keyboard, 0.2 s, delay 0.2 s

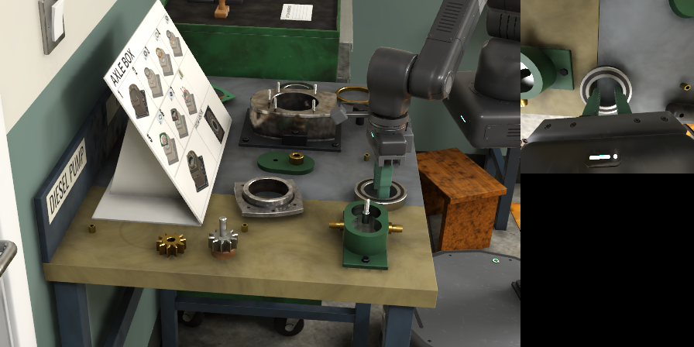R 233 736 1292, 0 100 0, -8 0 100, 26. Base. Camera 1608, 1 48 88, 100 -2 0

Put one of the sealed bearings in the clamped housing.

> z27
